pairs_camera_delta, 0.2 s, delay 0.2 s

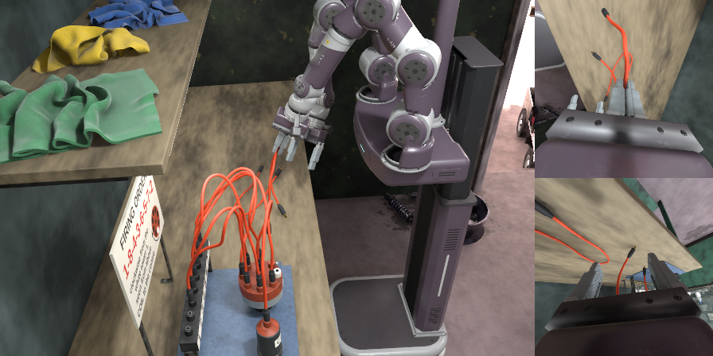R 112 -54 1561, -31 94 14, 78 33 -53, 80. L 33 -87 1372, -35 69 63, -91 -40 -6, 6. Base. Camera 1831, -6 -81 -58

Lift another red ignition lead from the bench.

L: position x=+0 y=+0 z=+0 rotation rx=-0.1 ry=+0.0 rz=+0.0 grip=-6
